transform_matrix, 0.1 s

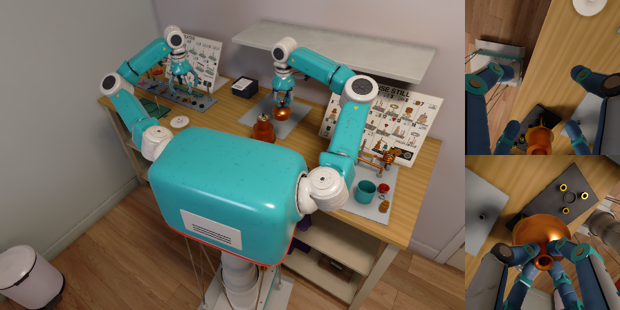R 443 -30 1153, 0 -1 -100, -92 38 -1, 15, tips 0 -13 123, 15 0 124, 0 15 124, -13 0 123. L 394 382 1177, 0 0 -100, 57 82 0, 80, tips 0 47 123, 47 0 123, 0 -46 123, -47 0 123. Base. Camera -469 -287 1798, 63 35 -70, 41 -91 -8
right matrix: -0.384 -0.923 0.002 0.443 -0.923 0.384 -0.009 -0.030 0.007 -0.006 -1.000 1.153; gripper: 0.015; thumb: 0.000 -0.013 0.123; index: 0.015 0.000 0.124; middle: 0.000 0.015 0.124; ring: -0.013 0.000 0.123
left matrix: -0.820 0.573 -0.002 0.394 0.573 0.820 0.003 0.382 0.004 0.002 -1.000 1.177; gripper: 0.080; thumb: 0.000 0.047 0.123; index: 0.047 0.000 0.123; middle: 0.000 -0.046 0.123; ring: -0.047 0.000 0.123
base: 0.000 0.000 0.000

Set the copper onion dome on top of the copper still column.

right matrix: -0.385 -0.923 0.006 0.443 -0.923 0.385 -0.007 0.015 0.005 -0.008 -1.000 1.162; gripper: 0.001; thumb: 0.000 -0.001 0.117; index: -0.004 0.000 0.114; middle: 0.001 -0.004 0.114; ring: 0.001 0.000 0.115
left matrix: -0.820 0.573 -0.003 0.394 0.573 0.820 0.003 0.382 0.004 0.000 -1.000 1.177; middle: 0.000 -0.047 0.123; ring: -0.046 0.000 0.123
